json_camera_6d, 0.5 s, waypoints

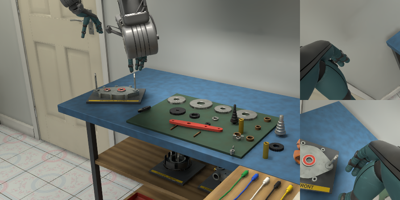R -61 -132 1672, -3 97 24, 44 -20 87, 44, tips 15 17 124, 24 77 126, 7 76 125, -10 41 66. L -299 -343 2085, 5 92 39, -70 31 -65, 96, tips 15 12 123, 21 -106 124, 4 -106 125, -13 -107 122. Base. Camera 1473, -5 -92 -38
{"right": {"position": [-0.061, -0.132, 1.672], "rotation": [-0.897, -0.133, 0.422, 0.442, -0.205, 0.874], "gripper": 0.044, "thumb": [0.015, 0.017, 0.124], "index": [0.024, 0.077, 0.126], "middle": [0.007, 0.076, 0.125], "ring": [-0.010, 0.041, 0.066]}, "left": {"position": [-0.299, -0.343, 2.085], "rotation": [0.715, 0.236, -0.658, -0.697, 0.310, -0.647], "gripper": 0.096, "thumb": [0.015, 0.012, 0.123], "index": [0.021, -0.106, 0.124], "middle": [0.004, -0.106, 0.125], "ring": [-0.013, -0.107, 0.122]}, "base": [0.000, 0.000, 0.000]}

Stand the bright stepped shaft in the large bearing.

{"right": {"position": [0.103, -0.084, 1.564], "rotation": [-0.683, -0.243, 0.688, 0.730, -0.189, 0.657], "gripper": 0.044, "thumb": [0.015, 0.017, 0.124], "index": [0.024, 0.077, 0.125], "middle": [0.006, 0.077, 0.125], "ring": [-0.010, 0.040, 0.066]}, "left": {"position": [-0.299, -0.343, 2.085], "rotation": [0.715, 0.237, -0.657, -0.697, 0.310, -0.647], "gripper": 0.096, "thumb": [0.015, 0.012, 0.123], "index": [0.021, -0.106, 0.124], "middle": [0.004, -0.106, 0.125], "ring": [-0.013, -0.107, 0.122]}, "base": [0.000, 0.000, 0.000]}
